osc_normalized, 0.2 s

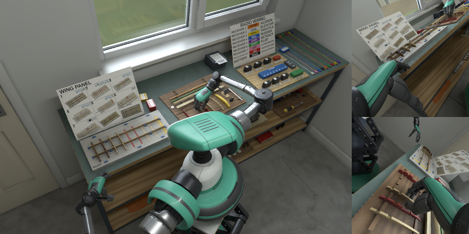R 309 -500 893, 2 8 -100, 38 92 8, 11, tips 15 34 124, 23 60 125, 7 60 125, -10 40 66, -21 39 60. L 423 205 873, -4 -36 -93, -62 74 -26, 96, tips 15 12 123, 21 -106 124, 4 -106 125, -13 -107 122, -28 -104 102. Base. Camera -156 567 2106, 34 -57 -75, -84 -55 4

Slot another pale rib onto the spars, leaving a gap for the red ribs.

[0.000, 0.000, 0.000, 0.000, 0.000, 0.000, 0.96, 0.000, 0.012, 0.000, 0.000, -0.013, 0.000, 0.000, -0.019, 0.000, 0.000, 0.000, 0.000, 0.000, 0.000, 0.000, 0.000, 0.000, 0.000, 0.000, 0.000, 0.000, -1.00, 0.000, 0.000, 0.000, 0.000, 0.000, 0.000, 0.000, 0.000, 0.000, 0.000, 0.000, 0.000, 0.000, 0.000, 0.000, 0.000, 0.000, 0.000]
